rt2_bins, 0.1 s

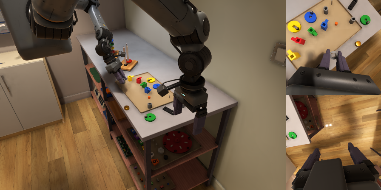R 346 -524 259, 0 0 -100, 0 -100 0, 94. L 339 76 102, 34 -35 -87, -73 -69 -1, 23. Base. Camera 26 -896 686, 34 75 -57, 90 -43 -3

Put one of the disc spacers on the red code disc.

0 128 128 128 128 128 128 0 136 144 133 129 128 124 255 128 128 128
